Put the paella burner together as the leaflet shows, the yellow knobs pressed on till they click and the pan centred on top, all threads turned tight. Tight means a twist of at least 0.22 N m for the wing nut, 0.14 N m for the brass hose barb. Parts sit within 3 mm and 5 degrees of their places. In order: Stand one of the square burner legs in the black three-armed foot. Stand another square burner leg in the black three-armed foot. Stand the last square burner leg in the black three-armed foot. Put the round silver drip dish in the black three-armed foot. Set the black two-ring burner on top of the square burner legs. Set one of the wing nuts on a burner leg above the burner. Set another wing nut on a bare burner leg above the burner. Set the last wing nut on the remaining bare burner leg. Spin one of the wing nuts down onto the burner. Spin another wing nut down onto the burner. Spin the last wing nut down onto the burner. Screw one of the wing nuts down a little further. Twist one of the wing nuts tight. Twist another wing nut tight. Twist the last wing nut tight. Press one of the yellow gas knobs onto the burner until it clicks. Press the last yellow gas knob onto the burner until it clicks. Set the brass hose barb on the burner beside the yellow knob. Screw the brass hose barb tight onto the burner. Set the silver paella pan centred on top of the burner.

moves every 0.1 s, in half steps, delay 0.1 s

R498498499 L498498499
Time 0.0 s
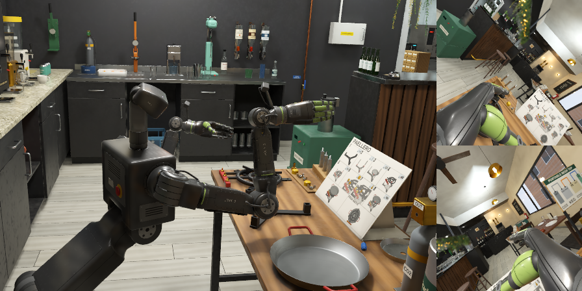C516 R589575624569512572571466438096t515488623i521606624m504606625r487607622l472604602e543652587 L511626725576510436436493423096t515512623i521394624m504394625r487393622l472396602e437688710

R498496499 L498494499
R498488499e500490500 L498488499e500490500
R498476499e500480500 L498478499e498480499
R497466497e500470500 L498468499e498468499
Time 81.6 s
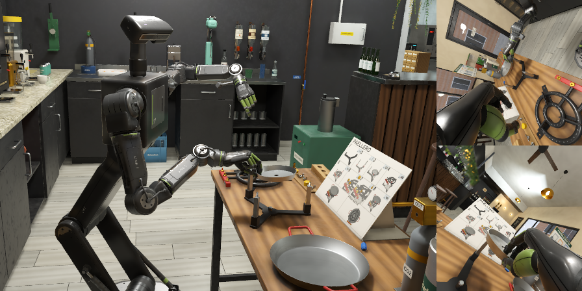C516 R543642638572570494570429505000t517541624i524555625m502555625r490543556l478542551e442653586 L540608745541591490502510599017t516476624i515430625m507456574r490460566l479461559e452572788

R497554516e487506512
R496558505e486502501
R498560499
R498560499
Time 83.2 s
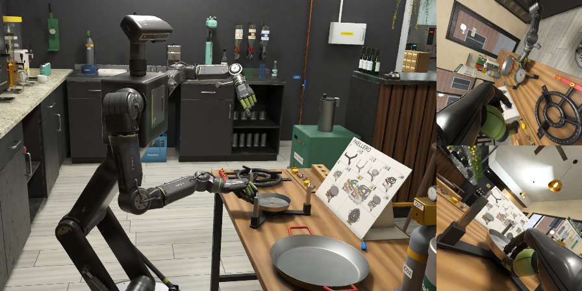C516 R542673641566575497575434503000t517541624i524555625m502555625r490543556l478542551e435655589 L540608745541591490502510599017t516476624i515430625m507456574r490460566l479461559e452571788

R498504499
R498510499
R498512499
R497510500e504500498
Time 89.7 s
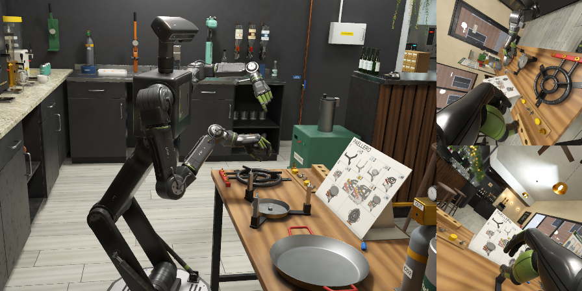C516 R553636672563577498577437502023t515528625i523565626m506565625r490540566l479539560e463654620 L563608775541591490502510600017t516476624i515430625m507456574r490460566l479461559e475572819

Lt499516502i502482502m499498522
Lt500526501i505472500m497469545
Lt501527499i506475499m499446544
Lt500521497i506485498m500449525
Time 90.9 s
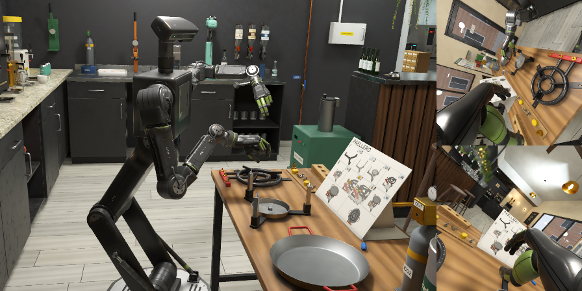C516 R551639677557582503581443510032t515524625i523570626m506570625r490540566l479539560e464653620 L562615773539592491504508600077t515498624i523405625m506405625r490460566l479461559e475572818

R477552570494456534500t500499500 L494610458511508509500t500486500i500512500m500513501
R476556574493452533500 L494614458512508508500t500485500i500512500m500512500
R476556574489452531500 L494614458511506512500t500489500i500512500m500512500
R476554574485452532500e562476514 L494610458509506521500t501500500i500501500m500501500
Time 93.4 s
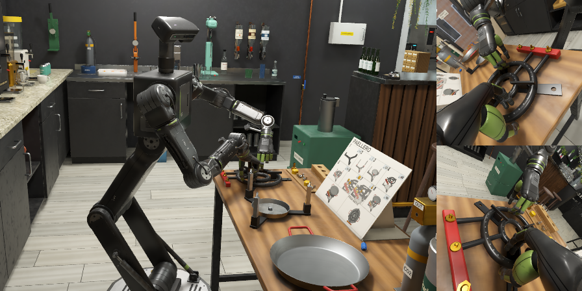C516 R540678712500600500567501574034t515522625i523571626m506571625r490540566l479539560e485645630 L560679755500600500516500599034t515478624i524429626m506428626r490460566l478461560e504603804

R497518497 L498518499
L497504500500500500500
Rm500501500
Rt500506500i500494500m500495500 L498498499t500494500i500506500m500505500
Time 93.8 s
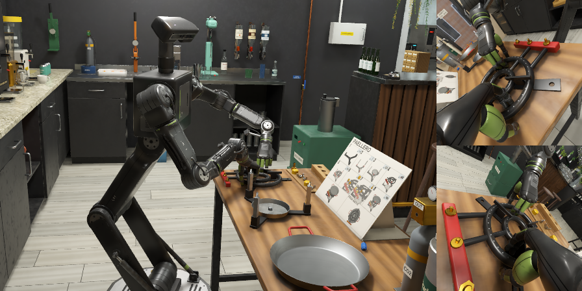C516 R540680712501600500567499574034t515522625i523571626m506571625r490540566l479539560e485646629 L560683756500600500515500599034t515478624i524429626m506429626r490460566l478461560e504604803

hold
Ri500494500m500495500 Li500507500m500506500
Rt500505500i500494500m500495500 Lt500496500i500507500m500506500
Rt500504500i500494500m500495500 Lt500496500i500507500m500506500
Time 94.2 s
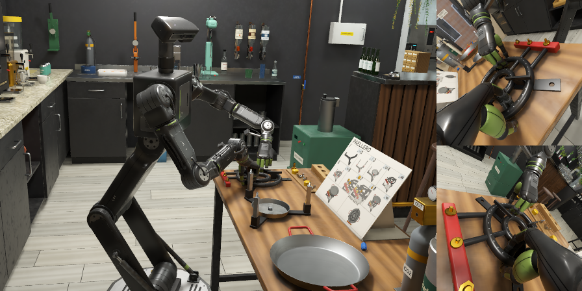C516 R540680712501600500567499574022t515528625i523565626m506565625r490540566l479539560e485646629 L560683755500600500516500599022t515472624i524435626m506435626r490460566l478461560e504604803

Rt500504500i500499500m500495500 Lt500496500m500506499
Rt500501499i500497499m500499499 Lt500496500i500502499m500500499
Rt501513496i499491497m499494497r500500499l500501499 Lt500499500i499505499m500502499
Rt502525490i498485494m499488494r500500497l500500497 Lt501488496i498510497m500508497r500500499l500500499
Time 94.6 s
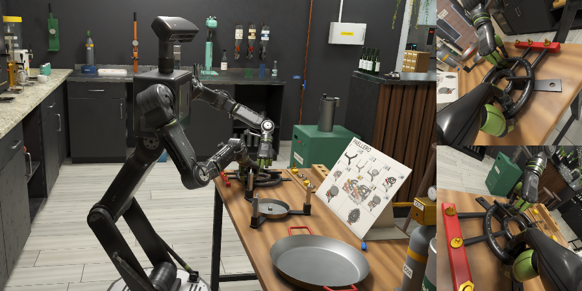C516 R540681712501600500567499574015t516531624i524562626m506561625r490540565l479539559e485646629 L560682755500600500516500599015t515468624i524438626m506438626r490460566l478461560e504604803

Rt503533486i497481493m499484493 Lt503476490i497517494m499514494r500500497l501500497
Rr500500497l501500497 Lt504468486i497521492m499518492
Rm499486493r500500497l501501497 Lr500500497l501499497
Rt503533485r500500497 Lr500500497l501500497
Rr500500497l500500498 Lt503469486l500500498
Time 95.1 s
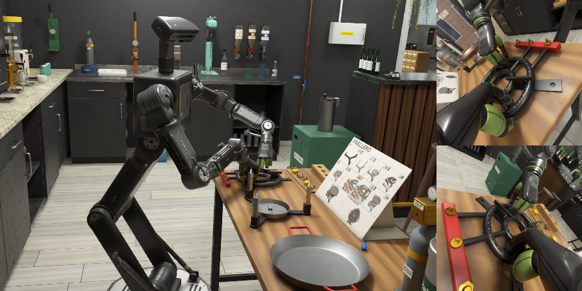C516 R541681712502600500567499574014t516532624i524561626m506561625r490541563l479540555e485646630 L561683755500600500515500599012t516467624i525440626m507440625r490460562l479460556e504604803

Rl500500498 Lr500500497l500500498
R495502496 L495496503
R495488496r500500497l500501498 L495480503r500499497l500499498
R495466496 L496460502
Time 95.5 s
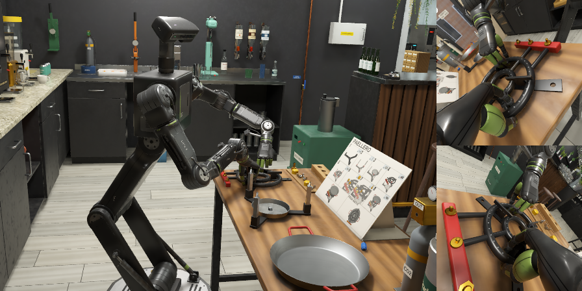C516 R540681712501600500567499574014t516532624i524562626m506561625r490541561l479540553e485646630 L560683755500600500515500599011t516467624i526440626m507440625r490460559l479460554e504604803

R497438497 L502432501
R498414499t503531486r500501498l500501499 L500414500r500499498l500499498
R497406497e539474504 L500406500
R497406497e552462495 L500408500
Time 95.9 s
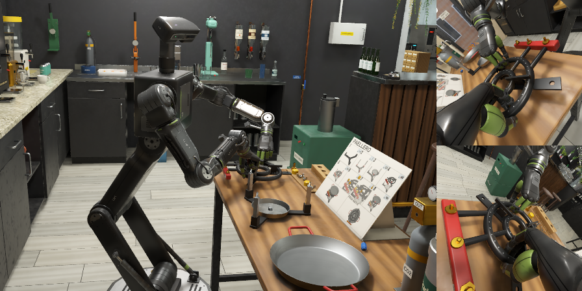C516 R540669712500600500567500574014t515532624i524562626m506562625r490541558l478541552e487644630 L560670755500600500515500599011t516466624i526440626m508440626r490459557l478459551e502600806

R500402497r499501498e558454494 L500410500t502470486r499498499l500499500
R500402497e561448494 L503408500
R500406494e552452498 L501408496
R498410487e548450494 L499408492
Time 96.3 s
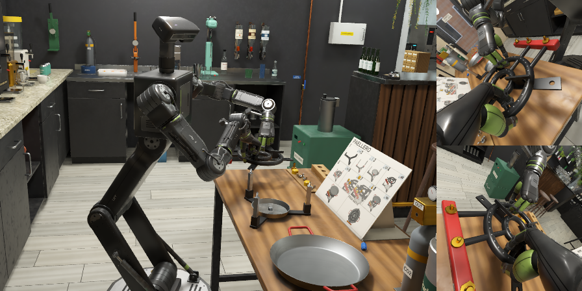C516 R540651712500600500567500574014t515532624i524562626m506562625r490542556l478541551e498636628 L560653755499600500515500599011t516466624i526440626m508440626r490457556l478458551e501593808

R497414473500502500500e545448478 L501414474498502499500
R497424455e533458468 L501424456
R497444434500502500500e512478455 L504444434501504498500
R498462419500504500500e498490441 L507460419501506498500
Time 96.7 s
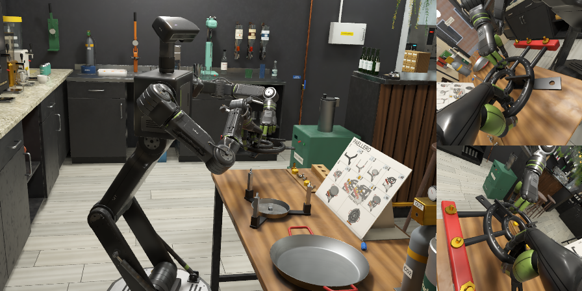C516 R540637706500600500568500573014t515533624i524562626m506562625r490542556l478541551e506627624 L560639749500600500516500599011t516466624i526440626m508440626r490457556l478458551e502590808

R498478411500506500500e492488427 L506476410
R499486409e483490422 L507486409498504499500
R498490411500504500500e475496425 L507490409498506499500
R495492411500504500500e469498429 L505490409
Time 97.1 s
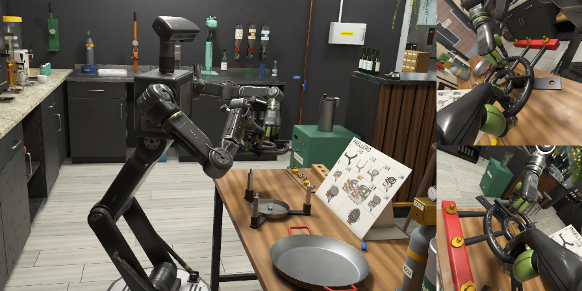C516 R540634685500600501571500571014t516533624i524562626m506562625r490542556l478541551e502625606 L562636727499600500521500598011t516466624i526440626m508440626r490457556l478458551e515594799

R496490410498504499500 L505488409500504497500
R498490411498506499500 L505488409500504497500
R497490408i496481492r500501500 L506488407498506499500
R497492408500504500500 L506490407
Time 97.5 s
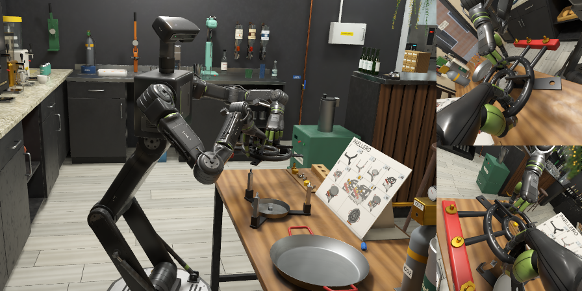C516 R540634669500600500573500568014t515533624i524562626m506562625r490542556l478541551e496625595 L563636711499600500523500597011t516466624i526440626m508440626r490457556l478458551e522597790

R498490411500504500500 L507488409498504499500e546500431
R498490411500506500500 L507490409500504497500e543496429
R498490411498506499500 L506488410500504497500e540494426
R497492408498506499500 L505488409498506499500
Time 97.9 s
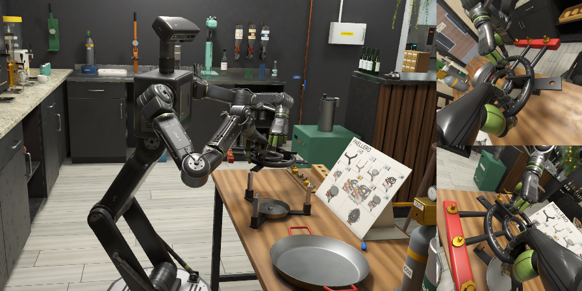C516 R540634651499600501575500566014t515533624i522562626m506562625r490543556l478541551e485622581 L565636691499600501526500596011t516466624i526440626m508440626r490457556l478458551e531598776

R498492411 L505488409498506499500
R499492412498504499500 L505490412
R499500422498504499500 L506498423498504499500
R498510438500504500500 L504508437
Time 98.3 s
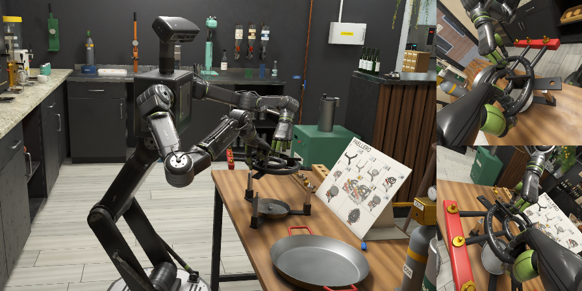C516 R540635630500600500577500564014t515533624i522562626m506562625r490543556l478541551e470617568 L567637670499600501530500595011t516466624i526440626m508440626r490457556l478458551e539598756

R497520463500504500500 L502520464
R499522483 L500522487
R498512499 L502510501
R499498502 L500496506
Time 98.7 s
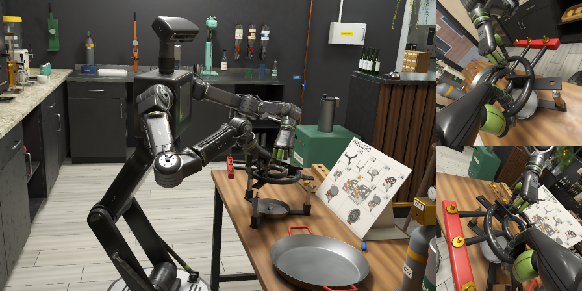C516 R540640625499600501578500563014t515533624i522562626m506562625r490543556l478541551e465617566 L567642664499600501531500595011t516466624i526440626m508440626r490457556l478458551e539601751

Lt503471487i494520492m498517491
hold
R498492499498500499500 L500490503500502497500
R497496500497500495500 L500496503497502495500
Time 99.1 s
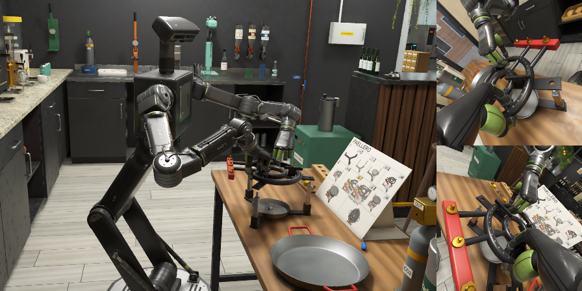C516 R540640625499600501578500563014t515533624i522562626m506562625r490543556l478541551e465617566 L567643665499600500531500595010t516465624i524440626m509440626r490457556l478458551e539601751

R497502503495500493500 L502502504494500492500
R497504503494500492500t503530487i499481493m500484492 L502504504494500492500
R499504502494500492500 L502502504494500492500
R497500500 L500498503
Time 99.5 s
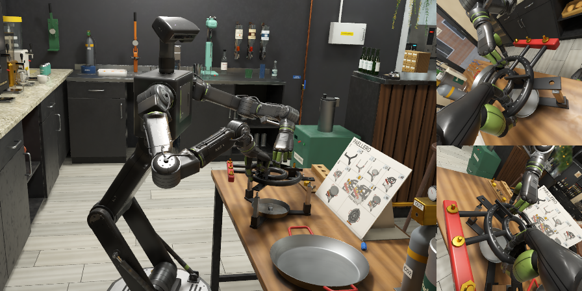C516 R540643625504600497578499563014t516533624i524562626m507562625r490543556l478541551e463618566 L567645665505600497532501595010t516465623i524440626m509440625r490457556l478458551e538603752

hold
R499496502 L500494503
R499502502 L502500504
R499506502498500499500 L502504504
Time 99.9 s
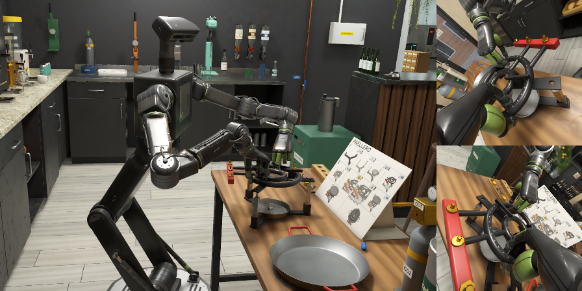C516 R540644625505600497578498563014t516532624i525562626m507562625r490543556l478541551e463618566 L567647664505600497532501595010t516465623i524440626m509440625r490457556l478458551e538604753

R497506500 L500502503
R496506502 L500504503
R496506502 L500506503
R497508500 L500508503
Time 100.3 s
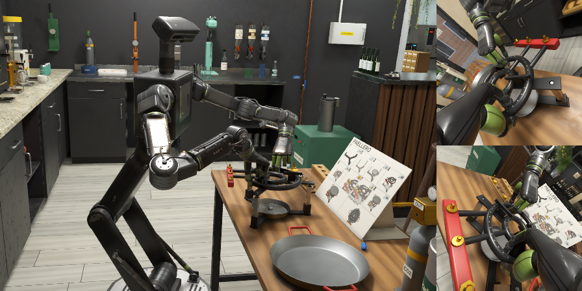C516 R540648625505600496578498563014t516533624i525562626m507562625r490543556l478541551e461619567 L567650665505600497532501595010t516465623i524440626m509440625r490457556l478458551e537606752

R497508500 L500506503
R499504502
L502492504t502472487i497518492m496517490
hold
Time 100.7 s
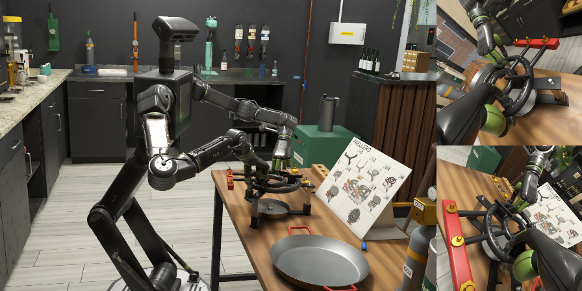C516 R540650625505600496578498563014t516533624i525562626m507562625r490543556l478541551e461620567 L567653665505600497532501595009t516465623i523441626m509441625r490457556l478458551e536607752

hold
Lt502476489i497517494m501513494
R496494502 Lt501480491m501508497
R496486502 L499480502
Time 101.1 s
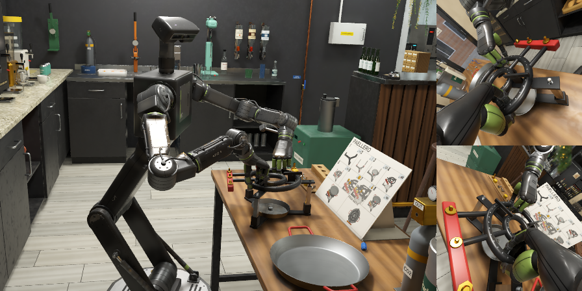C516 R540650625506600496578498563014t516532624i525562626m507561625r490543556l478541551e461620567 L568653665505600497531501595000t516458621i523444625m505448622r490457556l478458551e536607752

R496474502 L499468502t501479491i497518493m500508496e506482502
R499464502 L499460502e507480501
R496460502 L499458502t501478490i498519492m500510495e507480501
R496460502 L497456503
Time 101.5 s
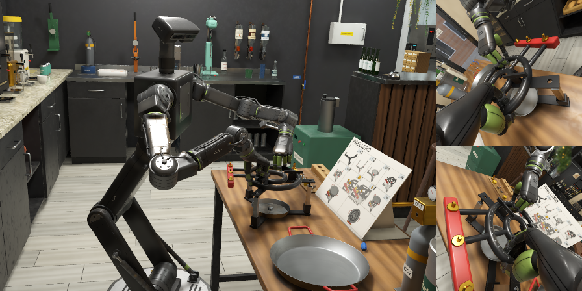C516 R540645625505600496578498562014t516532624i525562626m507561625r490543556l478541551e462619567 L568647664505600497531502595000t515458622i520444625m505449623r490457556l478458551e538604753

R497464503 L499458504
R497474503 L499470504
hold
R497490500
